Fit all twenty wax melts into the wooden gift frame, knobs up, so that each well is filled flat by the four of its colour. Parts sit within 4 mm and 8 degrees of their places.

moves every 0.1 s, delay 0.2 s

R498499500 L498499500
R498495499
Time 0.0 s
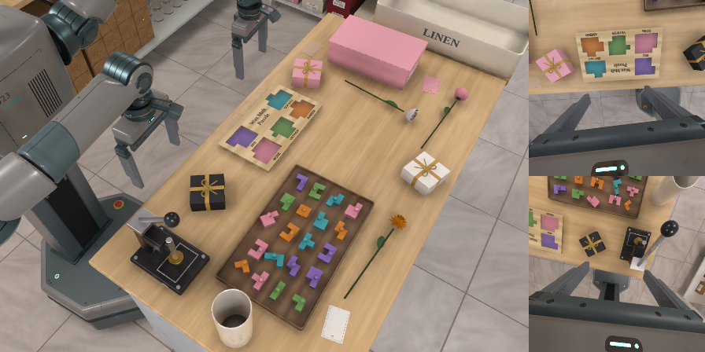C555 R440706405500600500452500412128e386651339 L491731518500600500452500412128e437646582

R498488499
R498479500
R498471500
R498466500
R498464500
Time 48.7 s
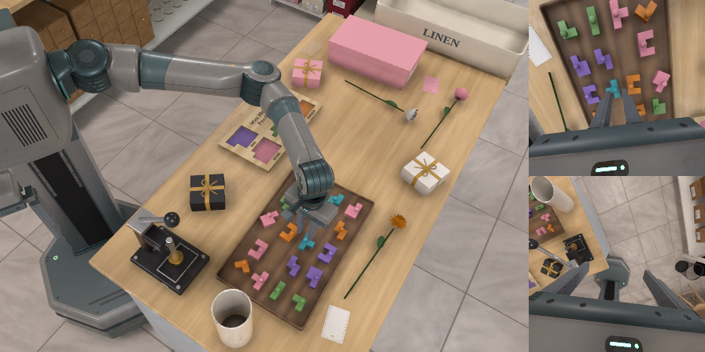C555 R388687342500600500411500455128e307638324 L529772393500600500422500562024e497706472

L499502500
hold
hold
hold
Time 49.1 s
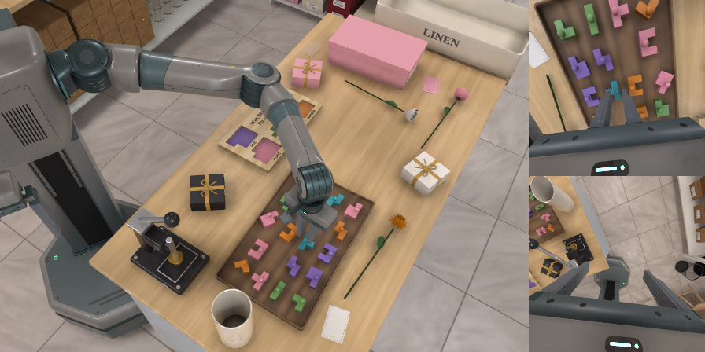C555 R388687342500600500411500455128e307638324 L529774392500600500422500562024e497707472

hold
L498503501
L499508500500500500496
L499512500
L499512500
L499510501
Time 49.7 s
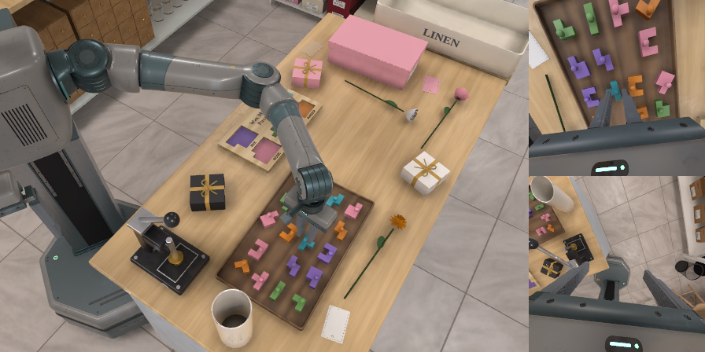C555 R388687342500600500411500455128e307638324 L530776392500600500422500562020e497708471

L499506501
hold
L498500501499500500488
hold
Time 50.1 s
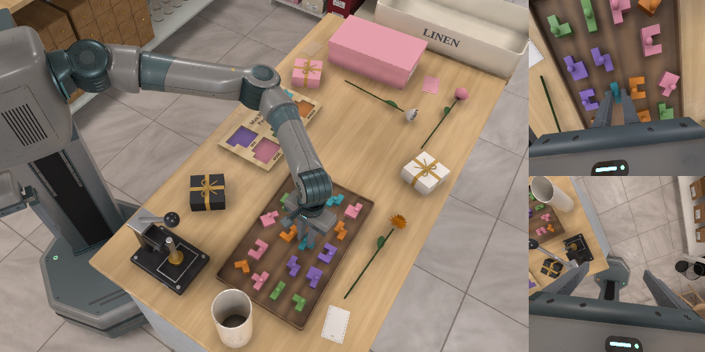C555 R388687342500600500411500455128e307638324 L530779392500600500422500562020e497709471

hold
L499499500500500500500
L499499500500500500495
hold
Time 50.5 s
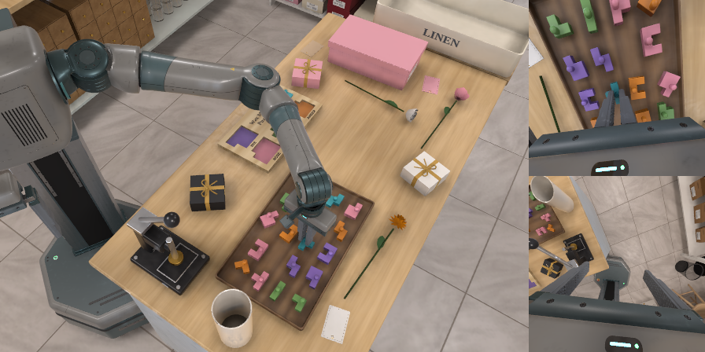C555 R388687342500600500411500455128e307638324 L529779392500600500422500562012e497709472

hold
L499492500
L499484501500499500500
L499471501500495500500
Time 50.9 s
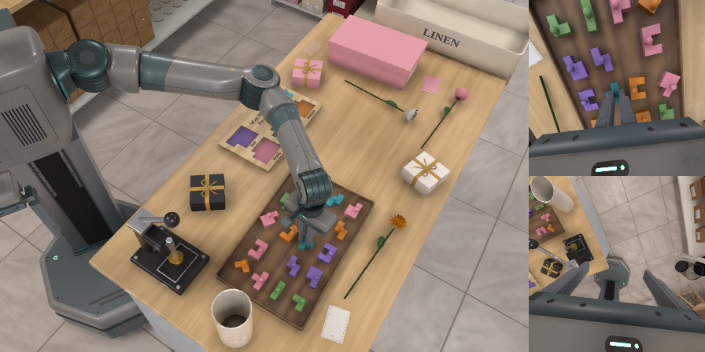C555 R388687342500600500411500455128e307638324 L530779392500600500422500562012e497709472

L498460503500490500500
L497449511500479500500
L496444522500469500500
L495451539500462500500
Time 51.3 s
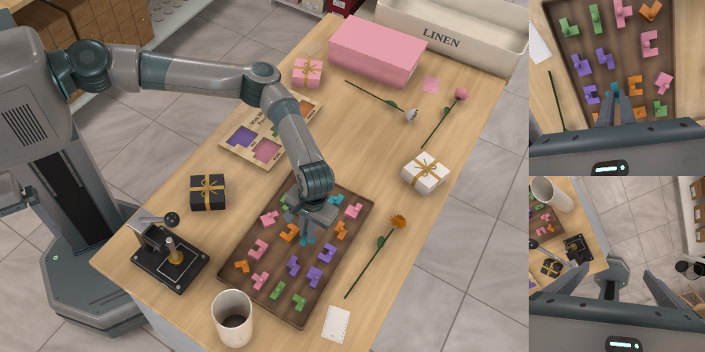C555 R388687342500600500411500455128e307638324 L529768393500600500416500554012e497705473

L493463554500459500500
L491479565500458501500
L491489571501457501500
L490495573501457501500
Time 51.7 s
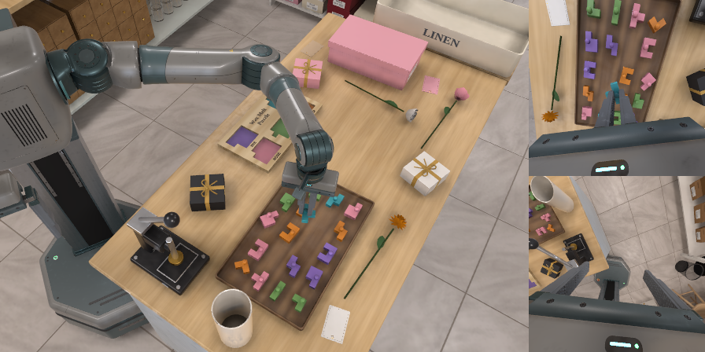C555 R388687342500600500411500455128e307638324 L528756408501600499401501514012e497699487

L491497572500457501500
L491498573500457500500
L491498573500456500500
L490498573500456500500e471465557
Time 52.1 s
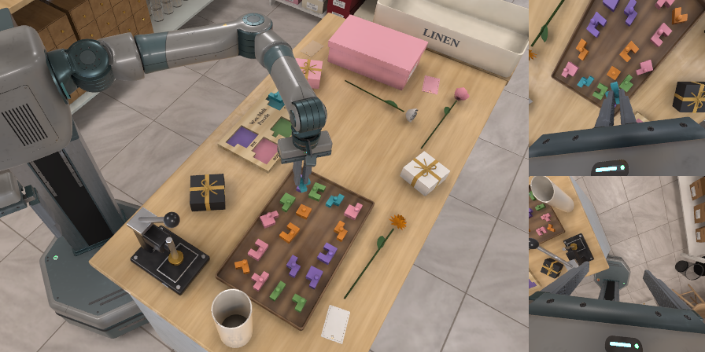C555 R388687342500600500411500455128e307638324 L526755431500600500406500466012e491689509

L490498573500457501500
L490498573500457501500
L491499574500457501500
L491499574500457500500
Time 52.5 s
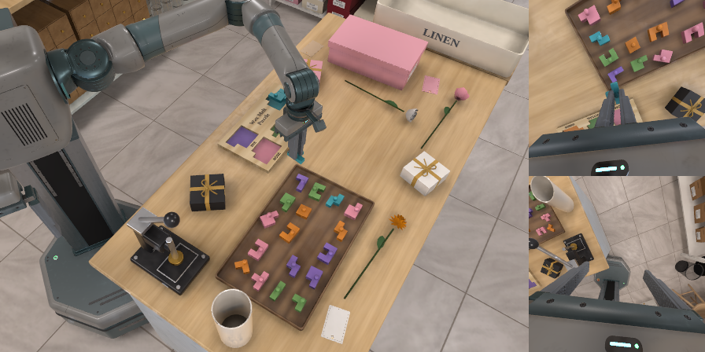C555 R388687342500600500411500455128e307638324 L523755454500600500432500426012e480678528

L491498573500457500500e461472540
L491498573500457500500e461475536
L491498573500457500500e461478533
L491498573500457500500e461480530
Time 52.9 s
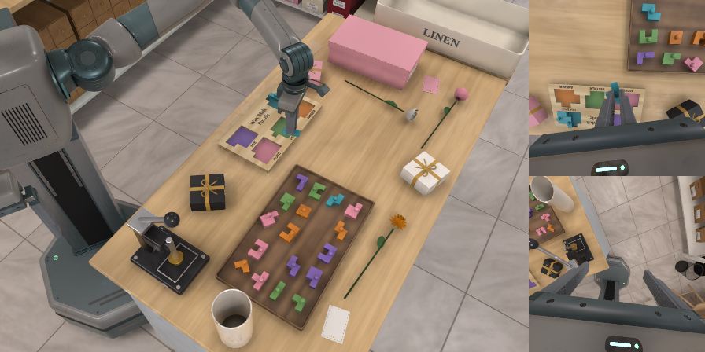C555 R388687342500600500411500455128e307638324 L521755478500600500474500403012e467667542

L491499573501457500500e462482527
L491500573501457500500
L491503571500458500500
L491511564500461500500
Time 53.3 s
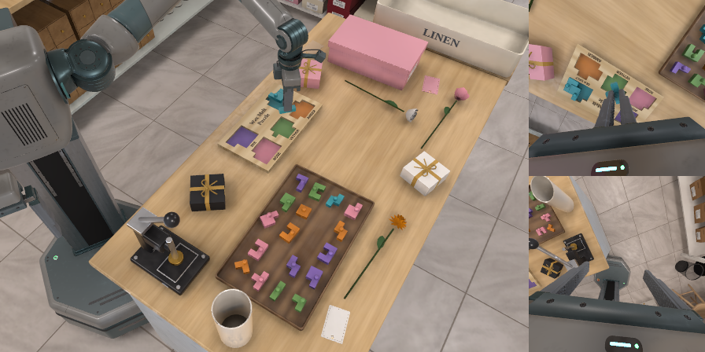C555 R388687342500600500411500455128e307638324 L518755501500600500522500402012e454661551

L492520554500464500500
L495528539501468500500
L496532526501473500500
L498531514501479500500e506511500
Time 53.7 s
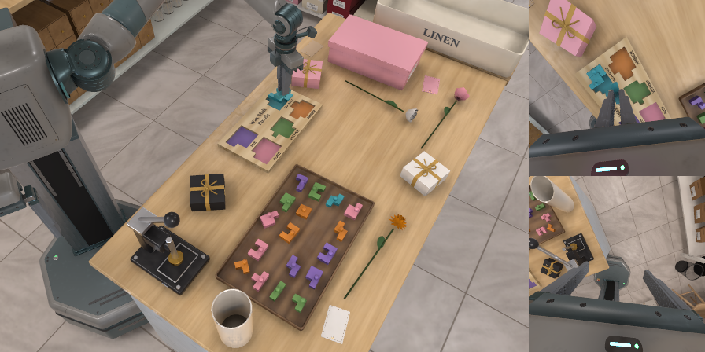C555 R388687342500600500411500455128e307638324 L516760519500600499560500420012e447659556

L498527507500485499500e507511499
L498520503
L498513502500496499500
L498507501
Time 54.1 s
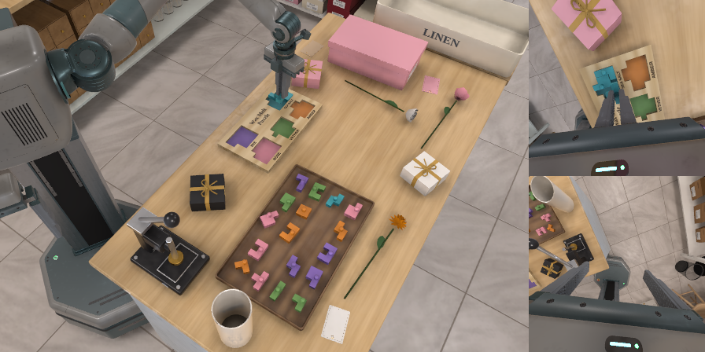C555 R388687342500600500411500455128e307638324 L516770523500600500574500433012e448662556

hold
hold
hold
hold
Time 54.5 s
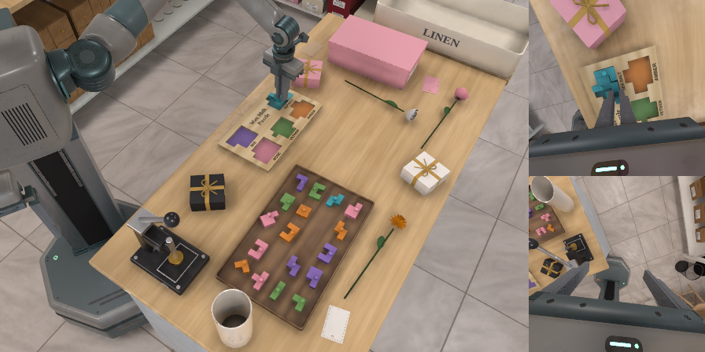C555 R388687342500600500411500455128e307638324 L516772523500600500575500434012e449662556

hold
L499501500
L499503500
L499506500
L499506501
L499506501
